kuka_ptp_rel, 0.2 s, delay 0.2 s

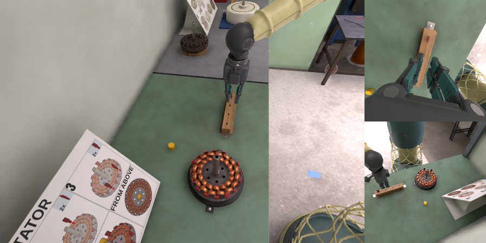R joints 125 31 55 103 -62 -71 -52, 729 -89 98, -1 0 -100, -94 -34 1, 20. Torso joints 498. Camera 499 454 640, 45 -47 -76, -79 -61 -9

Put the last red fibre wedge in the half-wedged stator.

PTP_REL {A1 -0.15, A2 0.41, A3 -0.34, A4 -0.68, A5 -0.02, A6 -0.28, A7 -1.53}
